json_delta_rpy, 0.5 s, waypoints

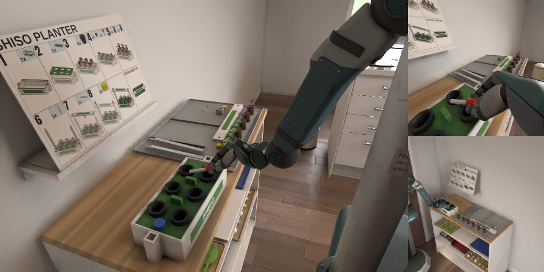R 173 544 962, -37 64 -67, 86 50 1, 6, tips 16 32 124, 15 61 125, 6 45 64. Base. Camera -370 222 1438, 73 46 -51, 52 -85 -4

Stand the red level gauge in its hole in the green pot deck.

{"arm": {"position": {"x": 3.1, "y": 6.1, "z": 35.6}, "rotation": {"roll": -4.7, "pitch": -10.2, "yaw": 7.5}, "grip": 0.00, "thumb": {"thumb_x": 0.2, "thumb_y": 3.2, "thumb_z": -1.1}, "index": {"index_x": 0.5, "index_y": -3.2, "index_z": -1.1}, "middle": {"middle_x": 0.0, "middle_y": -0.5, "middle_z": 2.3}}}
